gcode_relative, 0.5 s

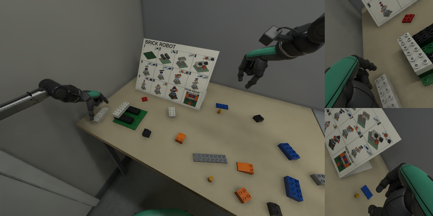R 488 -307 243, 0 -1 -100, 100 10 0, 15, tips 15 25 125, 15 68 125, 6 44 75, -10 40 67, -22 39 60. L 563 289 45, 0 -2 -100, -94 33 -1, 72, tips 15 12 123, 15 -106 124, 6 -44 74, -9 -40 66, -21 -39 60. Base. Head -2 40. Camera 125 -3 483, 71 -3 -71, -4 -100 0

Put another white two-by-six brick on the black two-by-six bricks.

T1 G91 G1 X0.0 Y0.0 Z0.0 A0.0 B0.0 C0.0 S15.7
T2 G91 G1 X-3.7 Y7.7 Z-29.3 A0.5 B0.5 C0.0 S71.6
